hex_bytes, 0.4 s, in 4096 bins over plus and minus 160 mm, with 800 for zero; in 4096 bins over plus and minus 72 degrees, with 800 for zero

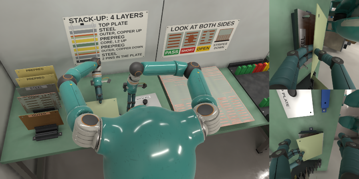R -11 930 741, -18 98 -3, 21 1 -98, 126, tips 0 -75 146, 12 74 147, -12 74 147. L -180 1013 791, 15 68 -72, 18 -74 -65, 0, tips 0 8 145, 12 -5 146, -12 -6 147. Base. Camera 1115, 2 75 66, 100 -3 0

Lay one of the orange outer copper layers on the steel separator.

80080080080080080000080080080080080080080080080080378682F800800800FFF8008008008008008008008127F9800800800
